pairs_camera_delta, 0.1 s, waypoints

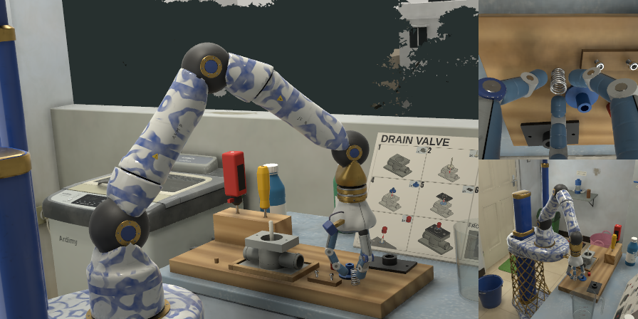R 237 224 1549, 7 97 22, -37 -18 91, 27, tips 0 -22 146, 19 11 146, -19 11 147. Base. Camera 1491, -7 -98 -20

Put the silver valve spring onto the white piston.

position x=+0 y=+0 z=+0 rotation rx=+0.0 ry=+0.5 rz=+0.0 grip=-6 thumb thumb_x=+0 thumb_y=+5 thumb_z=+0 index index_x=-4 index_y=-2 index_z=+0 middle middle_x=+4 middle_y=-3 middle_z=+0 | base forward=+0 left=+0 turn_left=+0.0
